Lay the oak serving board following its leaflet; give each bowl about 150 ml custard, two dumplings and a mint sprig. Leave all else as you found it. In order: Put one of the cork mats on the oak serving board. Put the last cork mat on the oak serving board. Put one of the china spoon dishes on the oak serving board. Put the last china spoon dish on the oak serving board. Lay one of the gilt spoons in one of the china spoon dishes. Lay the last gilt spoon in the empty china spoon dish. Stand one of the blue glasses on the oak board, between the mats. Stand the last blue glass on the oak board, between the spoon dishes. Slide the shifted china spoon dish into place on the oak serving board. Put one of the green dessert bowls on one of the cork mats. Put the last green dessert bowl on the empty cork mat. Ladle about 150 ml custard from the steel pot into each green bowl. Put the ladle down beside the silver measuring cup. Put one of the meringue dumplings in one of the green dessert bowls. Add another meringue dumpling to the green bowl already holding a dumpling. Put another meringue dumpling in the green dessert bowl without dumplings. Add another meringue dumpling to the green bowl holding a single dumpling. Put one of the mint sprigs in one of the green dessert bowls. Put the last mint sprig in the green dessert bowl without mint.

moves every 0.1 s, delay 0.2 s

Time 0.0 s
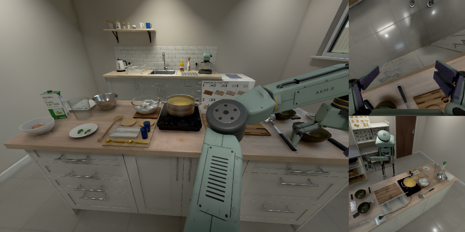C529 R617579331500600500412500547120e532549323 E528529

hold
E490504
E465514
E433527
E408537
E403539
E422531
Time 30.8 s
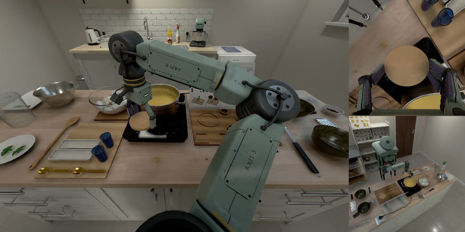C540 R475587342500600501423499563097e558551308 E500540

R556511500e533506460
R556512505e529505460
R555512510e523502462
R553512516e517501468
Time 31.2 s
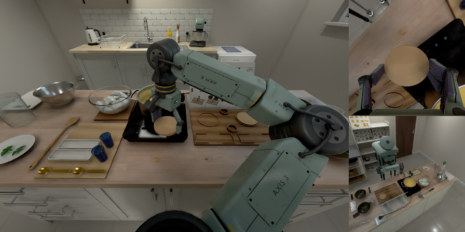C540 R498591341500600500423500563097e573556292 E500540

R552512522e512503477
R549512528e509512490
R544512533e503504497
R540512539e497495503
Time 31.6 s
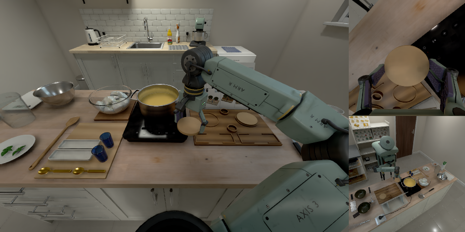C540 R520596348499600500423500563097e578558283 E500540

R536511543e493496512
R530511544
R524511541
R518510533
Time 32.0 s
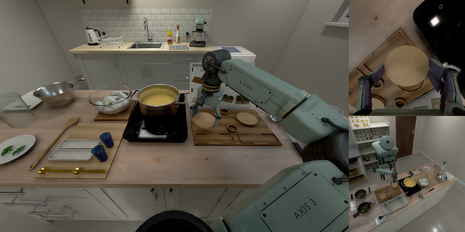C540 R537600364499600499423500564097e576558287 E500540

R511510523
R506511514
R501512507
R499511503
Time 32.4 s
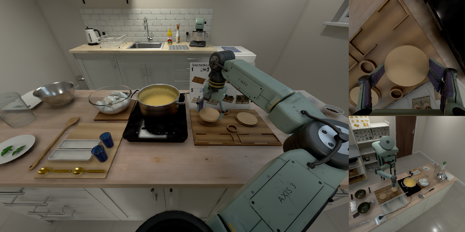C540 R544605376500600499423500564097e574561293 E500540

R499508501
R500504500
hold
hold
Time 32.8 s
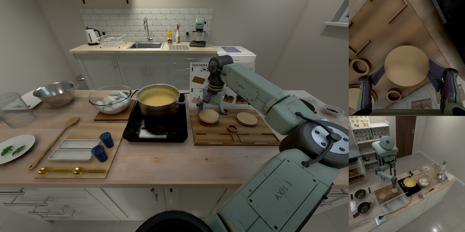C540 R544609377500600500423500564097e574563293 E500540

R501504501502500498500
R501508502504500497500
R501509502
R501507500
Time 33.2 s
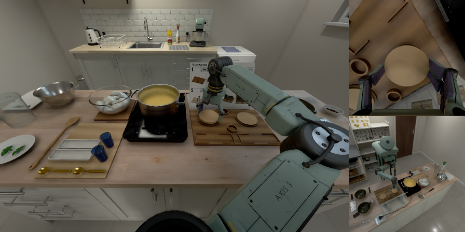C540 R544610378502600503423500564097e575563293 E500540

R500504499
R498502497
R498501498499500501500
R499502499498500502500
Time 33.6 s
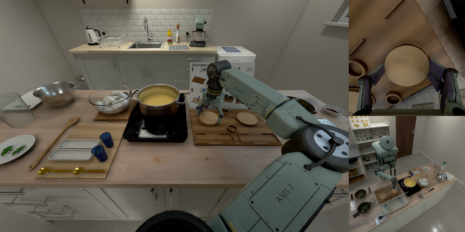C540 R544612377503600504423500564097e575564292 E500540

R500503501497500502500
R501503501498500501500
R501502501
hold
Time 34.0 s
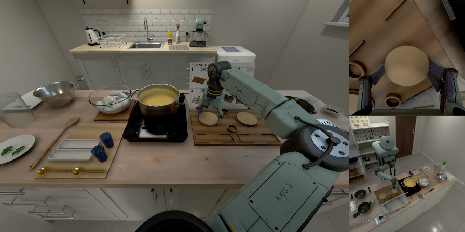C540 R544613377501600501423500564097e575565293 E500540

hold
R500502500500500500513
hold
hold
hold
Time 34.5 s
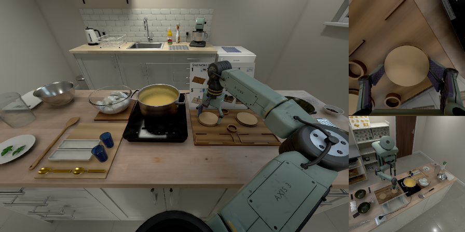C540 R544613377500600500423500564101e575565293 E500540

hold
hold
R500496499
R499488498
R496482490
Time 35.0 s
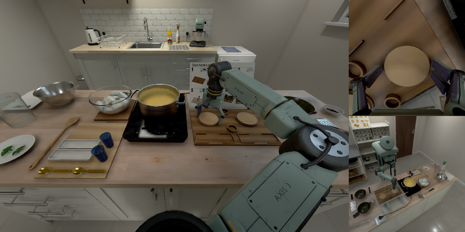C540 R544614377500600501423500564110e575565293 E500540

R490480477500502500500
R483481464500504500500
R476483456499506500500
R470486454499508500500
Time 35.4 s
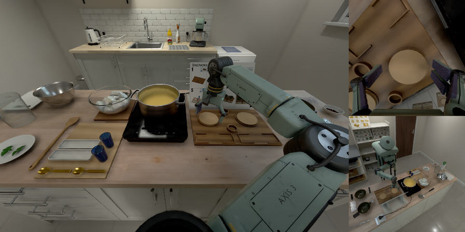C540 R541607371501600501424500565110e577561287 E500540

R464488456499509500500
R458490459499509501500
R454492465499509501500
R450494470499510501500
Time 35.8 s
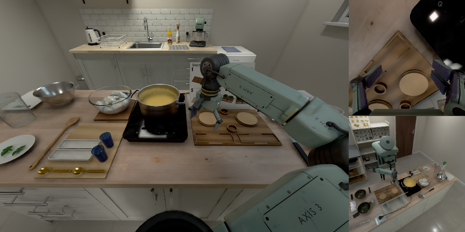C540 R528601353501600501432500573110e578555279 E500540

R447495474499510501500
R445496478498510501500e485492525
R442496482499510501500e481495533
R442497487499510501500e478501541
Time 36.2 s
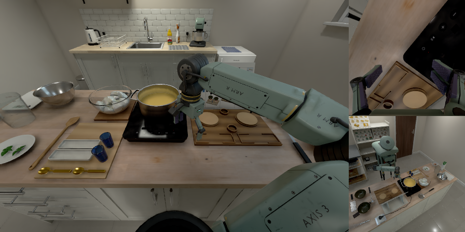C540 R508598341501600501442500582110e574549284 E500540

R441498490499511501500e472498543
R441499492499511501500e467502546
R440499495500510500500e461499545
R441498497500510500500e458503544
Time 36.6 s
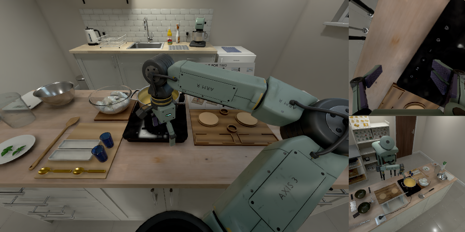C540 R484597336501600499456501590110e563548301 E500540

R441498499500510501500e454501540
R441499501500510501500e451507539
R442498503500510501500e449501532
R442498504500510501500e447498526
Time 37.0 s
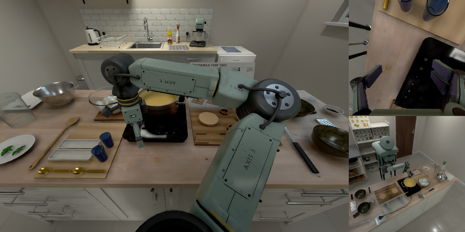C540 R459597335501600499469502595110e543549318 E500540

R441497505500510501500e444503525
R441498505500510501500e444507522
R443498507500509500500
R442498507501509500500
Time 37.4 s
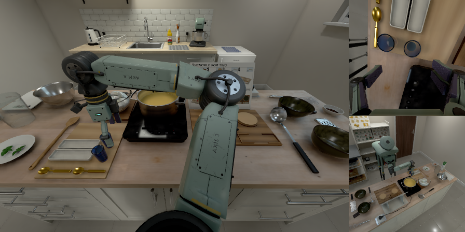C540 R435596336501600498483502599110e520550329 E500540

R442497508501508501500
R445498508501508501500
R451500508501507501500
R461501507501505501500
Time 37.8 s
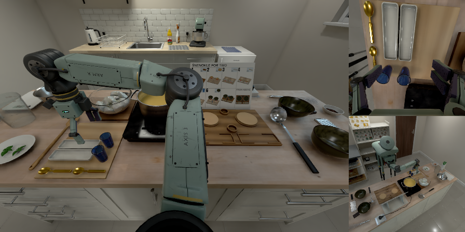C540 R411595339501600497496503600110e496549331 E500540

R474502505
R485502504
R492503503
R496503502
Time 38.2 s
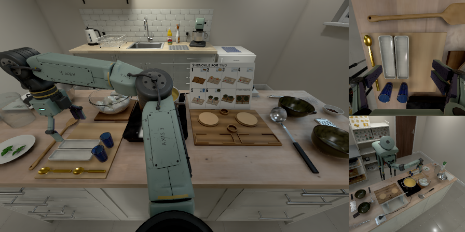C540 R397595341501600498502502600110e484549330 E500540

hold
hold
hold
R500502500500500500460
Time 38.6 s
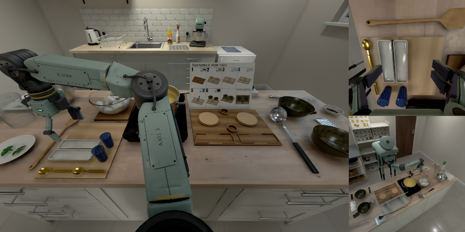C540 R395596342500600498502502600110e483550330 E500540

R500505500500500500460
R500507500500500500460
R500507501500500500460
R499506501500500500460
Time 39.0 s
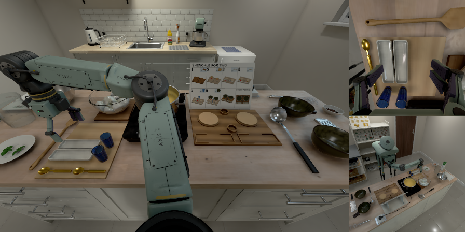C540 R395598342500600498502502600099e483551331 E500540

R499506500500500500460
R500507500500500500460
R500507500500500500460
R500507500500500500460
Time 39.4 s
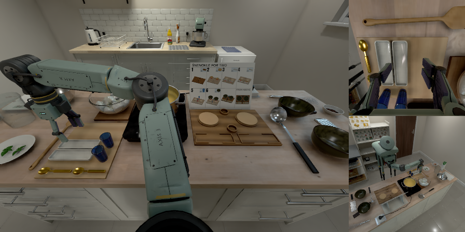C540 R395600342500600498502502600064e483552331 E500540

R499506499500499500467
R500507500
R500507500
R500510500
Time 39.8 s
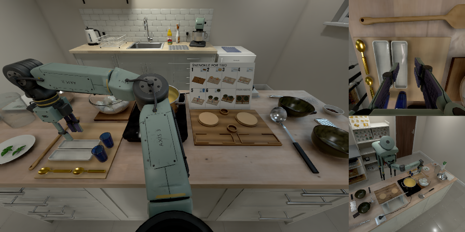C540 R395603342500600498501502600027e483553332 E500540

R499512500
R499514500
R500513500
R500510500
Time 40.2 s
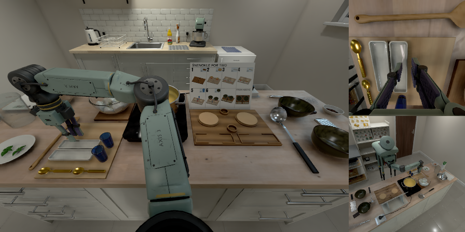C540 R394608342500600498501502600022e483555333 E500540

R500507500
hold
hold
hold
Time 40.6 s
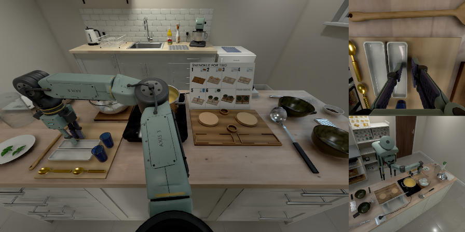C540 R394611342501600498501502600022e484557333 E500540

R500499500500500500478
hold
R500500500
hold
hold
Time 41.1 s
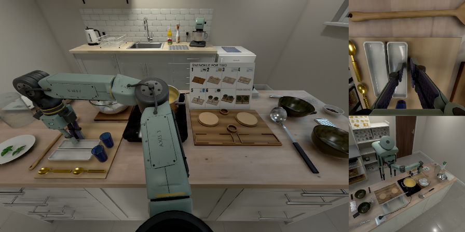C540 R394611342500600498501502600008e484556333 E500540

hold
hold
hold
R500493500
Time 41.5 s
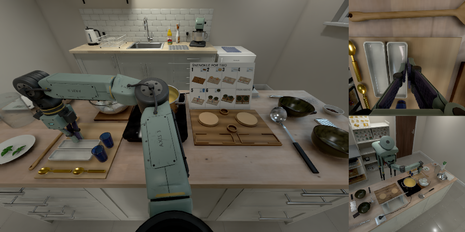C540 R394611342500600498501502600002e484557333 E500540

R501481500
R503466500
R508454500
R517448501
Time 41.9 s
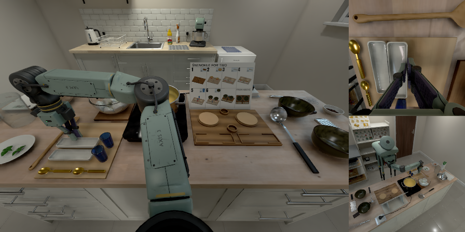C540 R395604342500600498501502600002e484553332 E500540

R528451502
R540462502
R549477502
R556488504
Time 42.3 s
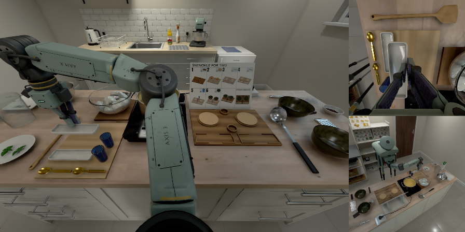C540 R405584342500600499501501600002e492544329 E500540

R559496504
R559502503
R560505503
R560506503
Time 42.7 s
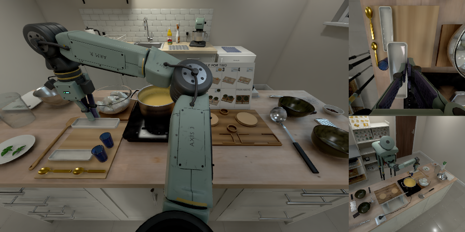C540 R429582343500600499501501600002e515543327 E500540

R559506503
R559507503
R559507503
R560508503
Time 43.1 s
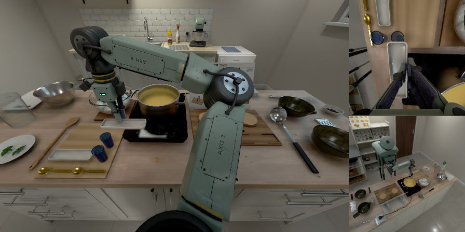C540 R453584344500600499501501600002e537547321 E500540

R560507503
R559507503
R558507503e540505465
R558508503e537502462
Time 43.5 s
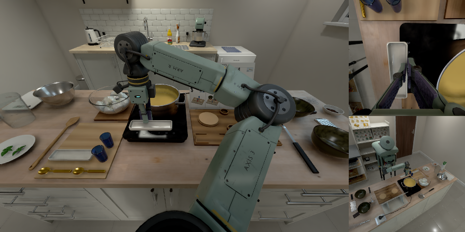C540 R478587346500600499501501600002e556554311 E500540

R559507503e534499458
R558507503e529499459
R559507503e526504462
R560506503e523503461
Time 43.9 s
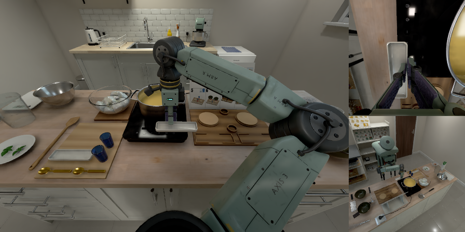C540 R502590347500600498501502600002e570554294 E500540

R559506503e518499462
R558506502e515502466
R558506502e514507471
R559507503e510499470
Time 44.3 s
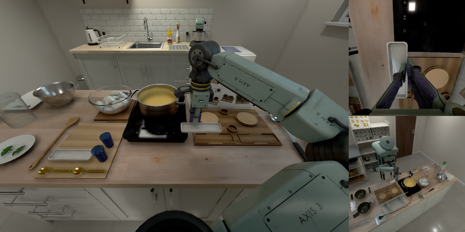C540 R526592348500600498501502600002e579555279 E500540

R559506503e507496473
R558505502e506502479
R557506503
R557506503
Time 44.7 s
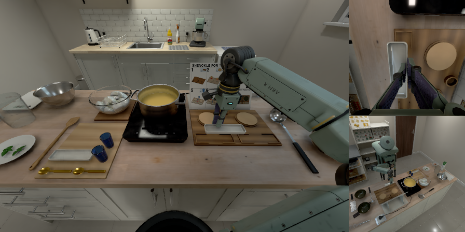C540 R551595349500600498501502600002e582557268 E500540

R558507503e501496487
R556507502e500493489
R550506502e501500495
R540507502e502505498
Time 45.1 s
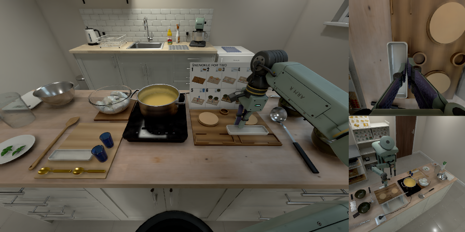C540 R575598349500600498501502600002e584557263 E500540

R529509502
R517510502
R506511502
R501510501
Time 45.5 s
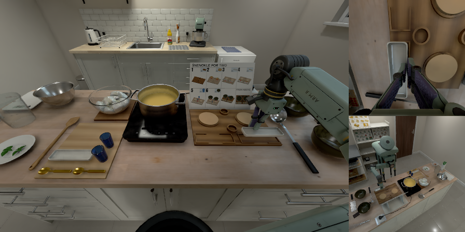C540 R588602350500600498501502600002e584560263 E500540

R500507500
R500503500
hold
hold
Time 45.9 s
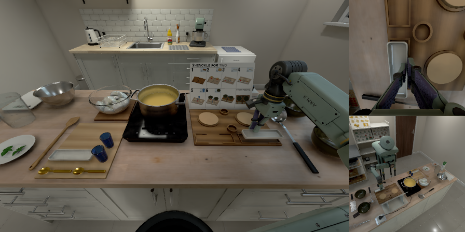C540 R588605350500600498501502600002e585561262 E500540

R499500500
hold
R501503500502500499500
R505507501504500498500
R505509501505500498500
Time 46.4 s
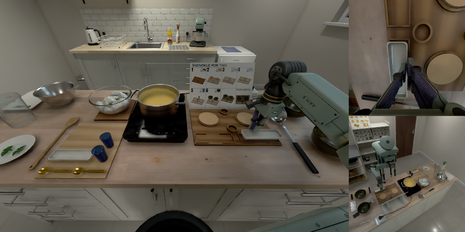C540 R588605350501600498501502600002e585561262 E500540

R503508501
R500505499
R497502497
R497502497499500500500
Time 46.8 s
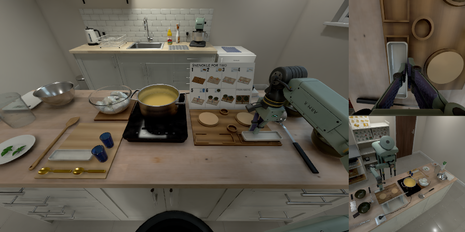C540 R590609351503600504501496600002e586564259 E500540

R498503499497500501500
R500504500496500502500
R501505501496500502500
R501505501
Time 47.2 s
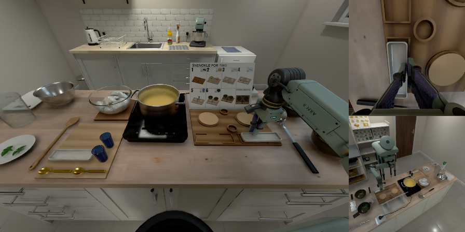C540 R589609350502600501501499600002e586563260 E500540

R501504501499500502500
hold
hold
R501498501
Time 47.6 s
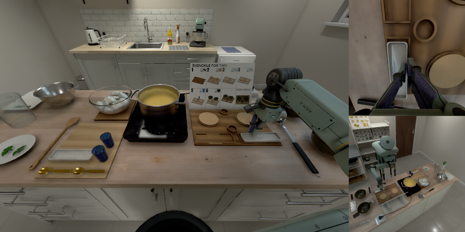C540 R589610350501600498501502600002e586564262 E500540

R501492501
R501489501
R500490500
R500494500
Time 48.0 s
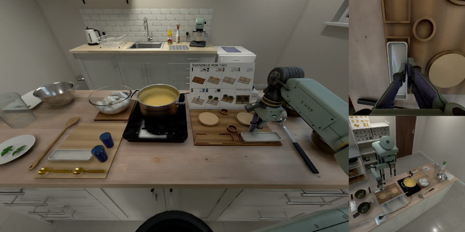C540 R589608350500600498501502600002e585563262 E500540

R500496500
hold
hold
hold
